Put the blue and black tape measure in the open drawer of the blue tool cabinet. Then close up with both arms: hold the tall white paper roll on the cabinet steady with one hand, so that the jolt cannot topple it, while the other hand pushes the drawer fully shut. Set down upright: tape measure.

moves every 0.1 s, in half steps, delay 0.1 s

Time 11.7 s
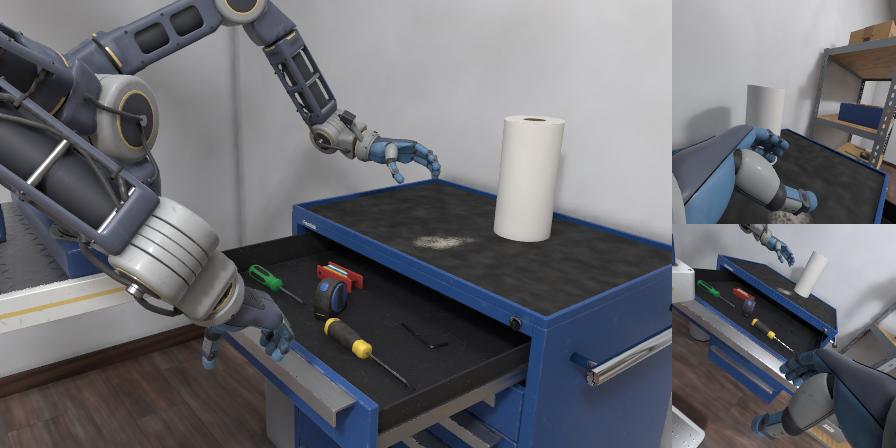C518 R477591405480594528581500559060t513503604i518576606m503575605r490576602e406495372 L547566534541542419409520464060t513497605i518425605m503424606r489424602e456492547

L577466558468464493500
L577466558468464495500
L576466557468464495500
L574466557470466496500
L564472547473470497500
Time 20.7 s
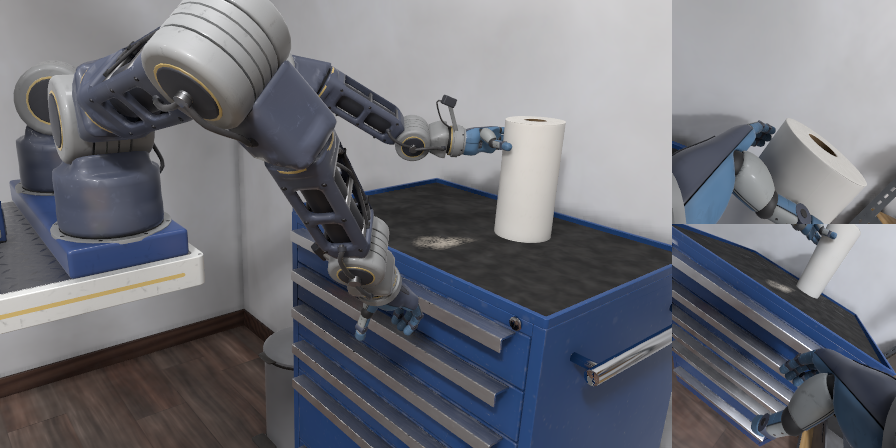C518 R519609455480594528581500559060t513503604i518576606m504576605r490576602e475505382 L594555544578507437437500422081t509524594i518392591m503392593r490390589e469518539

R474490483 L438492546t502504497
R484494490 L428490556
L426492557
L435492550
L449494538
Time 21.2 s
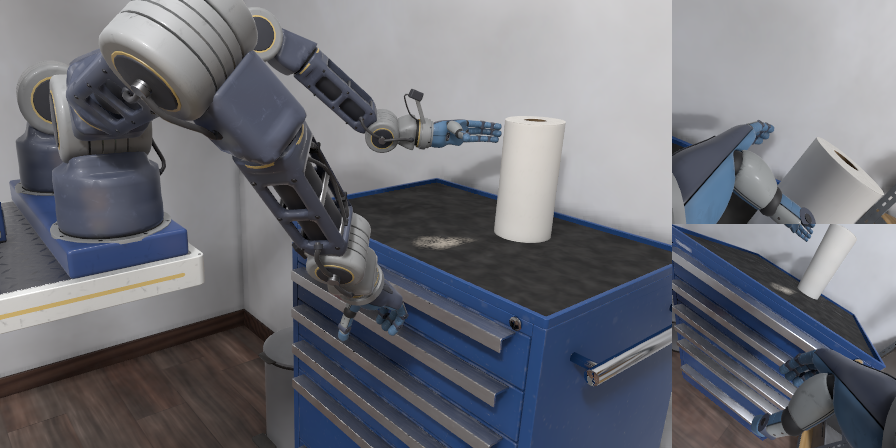C518 R515608452480594528581500559060t513503604i518576606m504576605r490576602e471504380 L577553557578507438438500422081t512531589i518390590m503389591r490389587e461504549

R498498499 L472496520
hold
hold
hold
hold
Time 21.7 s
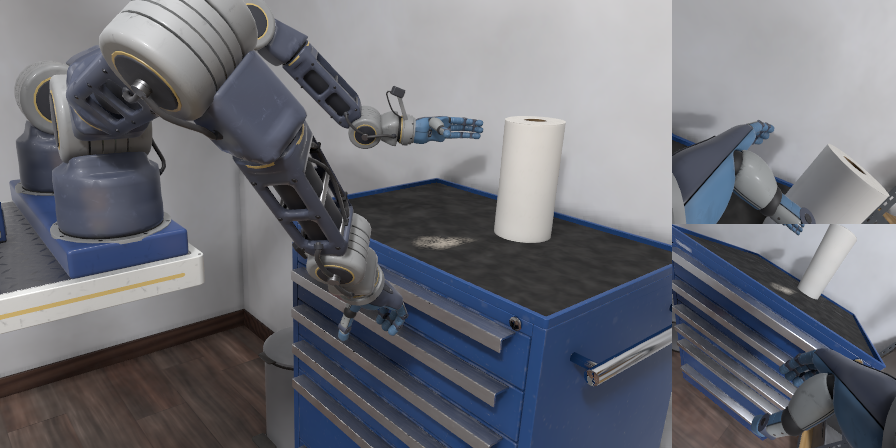C518 R515608452480594528581500559060t513503604i518576606m504576605r490576602e471504380 L573553561578507438437500422081t512531589i518390590m503389591r490389587e459502551

L496498499
hold
hold
L497496501
hold
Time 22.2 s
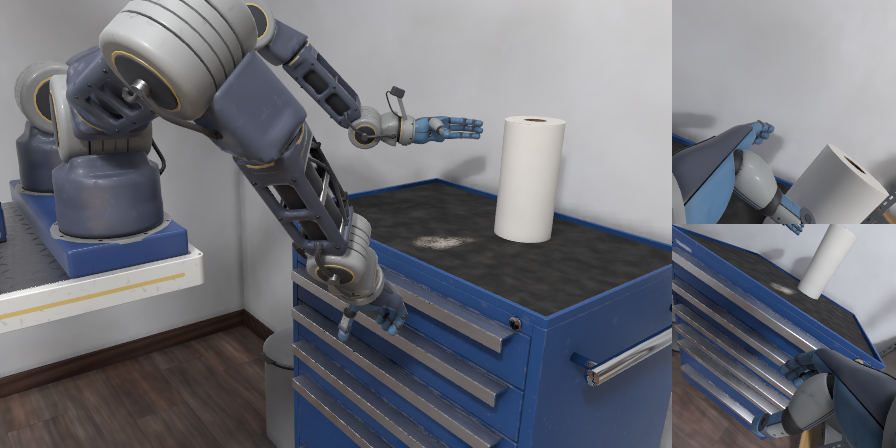C518 R515608452480594528581500559060t513503604i518576606m504576605r490576602e471504380 L572553561578507438437500422081t512531589i518390590m503389591r490389587e459502551

done
